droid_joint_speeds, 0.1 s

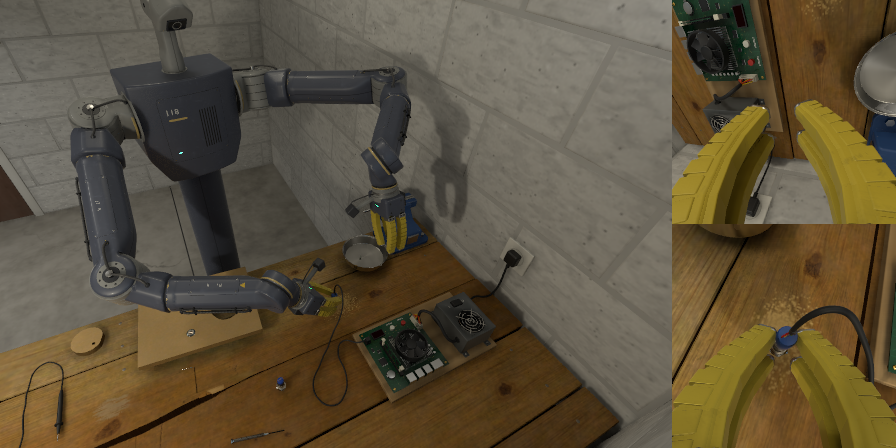R joints 63 17 -76 76 -104 59 -65, 655 101 31, 4 72 -69, 99 3 10, 16. L joints 102 40 -106 94 -121 84 -72, 702 252 206, 31 1 -95, -93 23 -30, 22. Camera 1117 -296 871, -57 48 -67, 62 79 4

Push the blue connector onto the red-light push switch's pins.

[0.06, -0.02, 0.01, -0.21, 0.10, 0.05, -0.22, 1.00, 0.00, 0.00, 0.00, 0.00, 0.00, 0.00, 0.00, 0.82]
